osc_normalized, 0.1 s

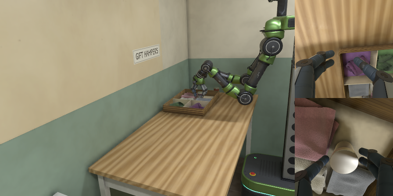R 662 -150 841, 0 1 -100, -93 -37 -1, 67, tips 0 -43 145, 12 42 147, -12 42 147. L 546 297 967, 0 1 -100, 98 -21 0, 43, tips 0 31 145, 12 -29 147, -12 -29 147. Base. Camera 50 1968 1500, 47 -83 -29, -88 -47 -8

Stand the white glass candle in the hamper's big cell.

[0.000, 0.000, 0.013, 0.000, 0.000, 0.000, -0.08, 0.000, 0.000, 0.000, 0.000, 0.000, 0.000, 0.000, 0.000, 0.000, 0.000, 0.000, 0.000, 0.000, 0.000, 0.000, 0.33, 0.000, 0.000, 0.000, 0.000, 0.000, 0.000, 0.000, 0.000, 0.000, 0.000, 0.000, 0.000]
